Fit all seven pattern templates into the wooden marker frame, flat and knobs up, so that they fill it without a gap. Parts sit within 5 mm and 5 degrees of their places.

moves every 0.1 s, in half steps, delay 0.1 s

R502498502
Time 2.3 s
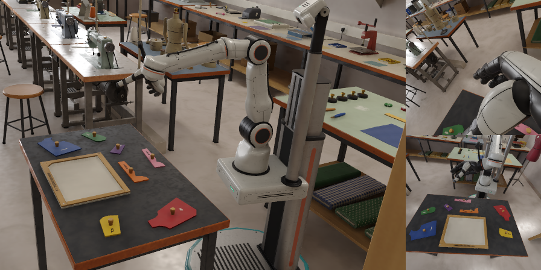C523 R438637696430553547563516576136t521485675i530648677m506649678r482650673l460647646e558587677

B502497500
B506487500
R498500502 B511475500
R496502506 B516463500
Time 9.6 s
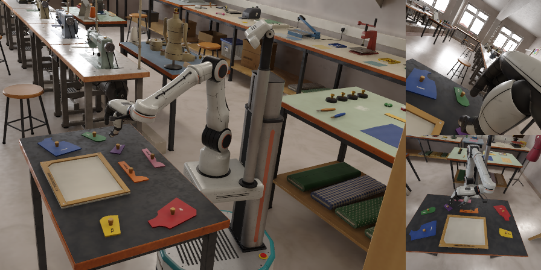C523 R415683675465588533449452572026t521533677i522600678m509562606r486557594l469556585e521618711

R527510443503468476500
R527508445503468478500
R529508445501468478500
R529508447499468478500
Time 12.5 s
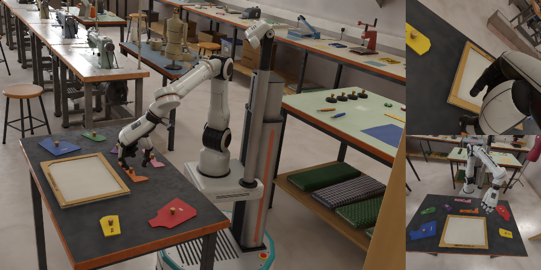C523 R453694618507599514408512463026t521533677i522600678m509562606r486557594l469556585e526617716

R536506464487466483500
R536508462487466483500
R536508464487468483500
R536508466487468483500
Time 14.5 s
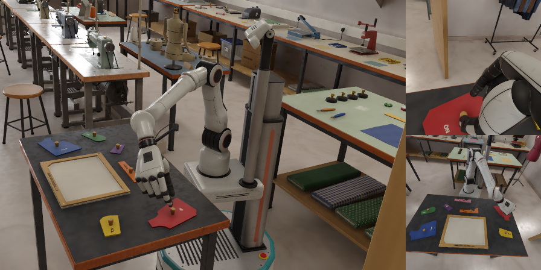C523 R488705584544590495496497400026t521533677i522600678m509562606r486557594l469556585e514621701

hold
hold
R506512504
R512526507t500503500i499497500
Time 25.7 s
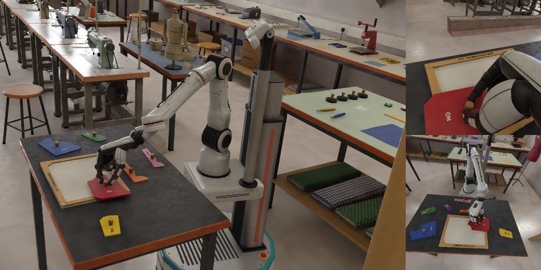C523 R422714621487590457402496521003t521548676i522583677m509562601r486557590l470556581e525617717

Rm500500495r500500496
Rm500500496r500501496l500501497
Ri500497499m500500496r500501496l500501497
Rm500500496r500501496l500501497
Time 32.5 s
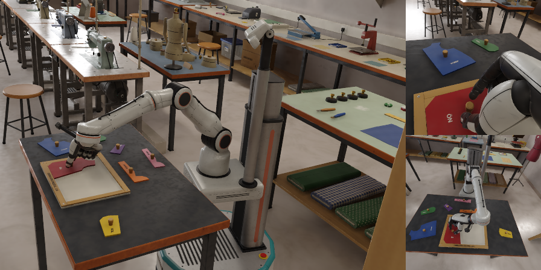C523 R378714656453588512514494599023t521536676i522597678m509564596r486559586l469557578e484643682

Rt500498501l501498504
R502496502m499500503r500500503l501498504
R502492502m499500503r500500503l501500502
R502486502m500500503l501500502
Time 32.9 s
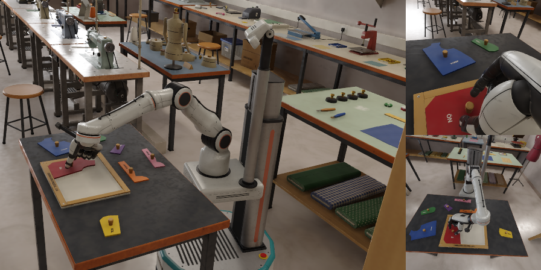C523 R378714656453588512514494599026t521534677i521599678m509563601r486558591l470555583e484642683

R502474504m500500503r500499502
R500464506m500500503l500500501
R489468517500498500500r500499502
R478478533m500499502
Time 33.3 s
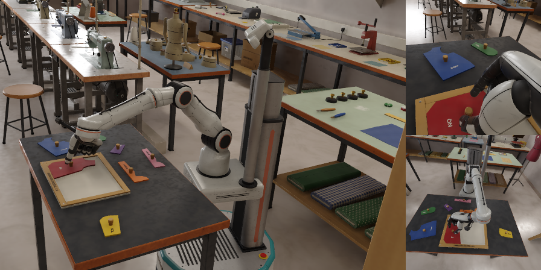C523 R378708658453588512513494599026t521534677i521600678m509562604r486557593l470555585e484641684

R463482552498496500500
R455482566498494500500m500500501
R450488577498492500500
R450494583498492500500
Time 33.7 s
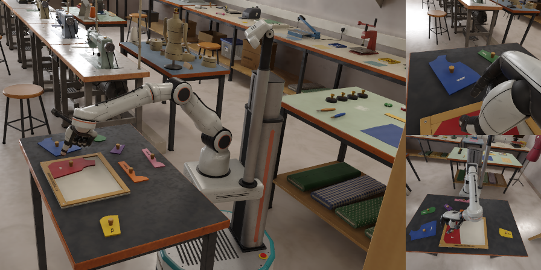C523 R368705671454588509509495599025t521534677i521600678m509561605r486557594l470555585e483639690

R449496585498494500500
R452498584500494500500
R454498584500492500500
R456500584500492500500
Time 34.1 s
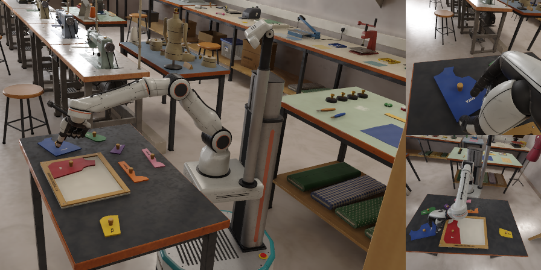C523 R357705689454589505504496600025t521534677i521600678m509562605r486557594l470555585e481637698

R460504576500494500500
R467510564500496500500
R478514547500496500500
R486514531
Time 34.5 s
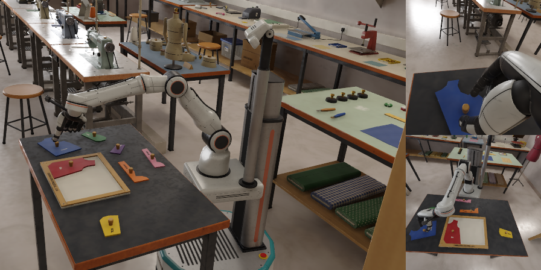C523 R350707703455589503500496600025t521534677i521600678m509562605r486557594l470555585e478637704

R493508514
R500502504
hold
hold
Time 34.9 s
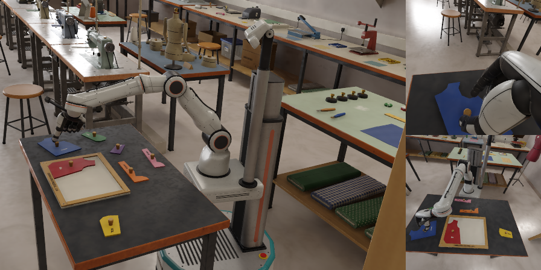C523 R349709704455589503499496600025t521534677i521600678m509562605r486557594l470555585e478637704

hold
hold
hold
R502498500
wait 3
R500514500t500501499i500501500
R500528498t501505499i501497500m500500499r500500498l501500498
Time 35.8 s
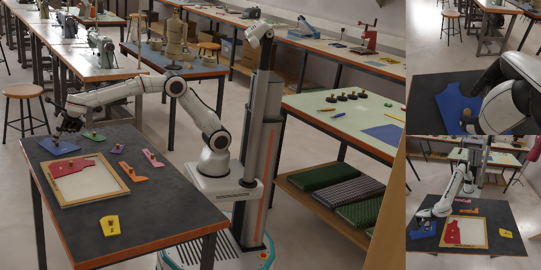C523 R349709704455589503500496600025t521534677i521600678m509562605r486557594l470555585e477637704

R500534498t500503500i500499500m500500501r500499500l501500500
R502526500t500507500i500493500r500500501
R502520502t500510500i500489500m500500501r500500501l500500501
R500512502t500510500i500489500
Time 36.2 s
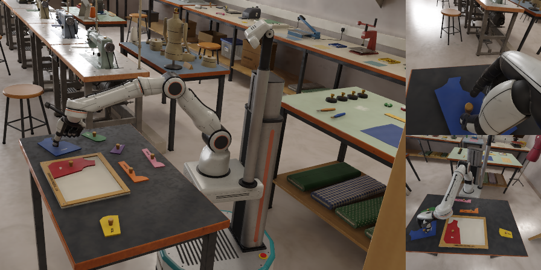C523 R348716704455589503500496600017t521540676i522596678m509561606r486557594l470555585e476639704

Rt500510500i501489500
Rt500500499i500498500m500500499r500500499l500500499
Rt500502499i500496499m500500496r500501496l500501497
Rt500503499i500496498m500499495r500500496l501501496
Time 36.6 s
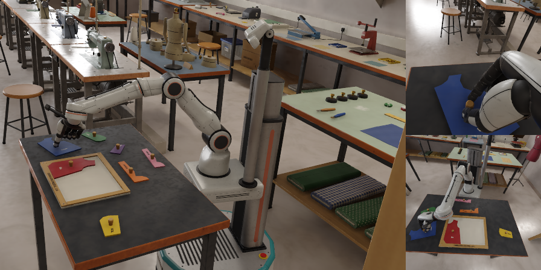C523 R348717704455589503499496600004t522548676i522586678m509562605r486557593l470555584e476639704

Rm500500495r500500496l501501496
R502498500t500504499i500496499m500500495r500500496l501501496
Rm500500495r500500496
Rm500500496r500501496l500501497
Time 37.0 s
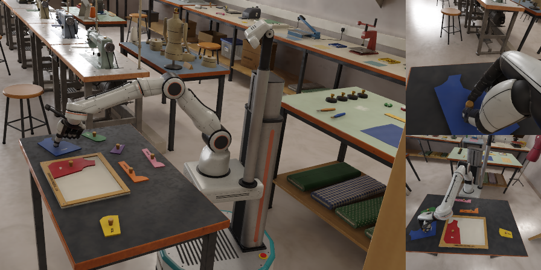C523 R348717704455589503500496600002t522549676i522584677m509562599r486557588l470557579e476639704

Rm500500496r500501496l500501497
Rm500500496l500501497
Rm500501497r500501497
hold
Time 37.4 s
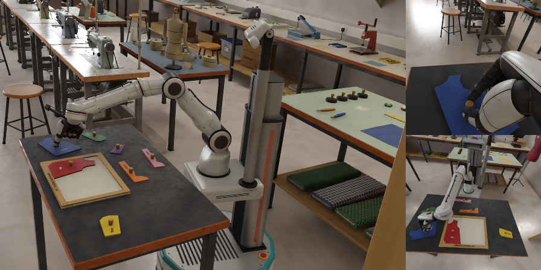C523 R348717704455589503500496600002t522549676i522584678m510562593r486558583l469558575e476639704

R502490502m500501498r499502498l500500499
R502480502
R502466502
R502456498500498500500
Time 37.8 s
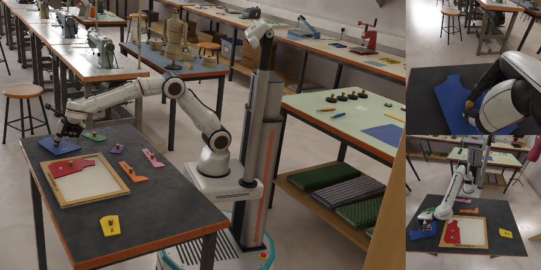C523 R348715704455589503500496600003t521549676i522584678m510563591r485560581l469558574e477638704

R511456485500492500500
R522466467500486500500
R535472448500478500500
R544472432500470502500
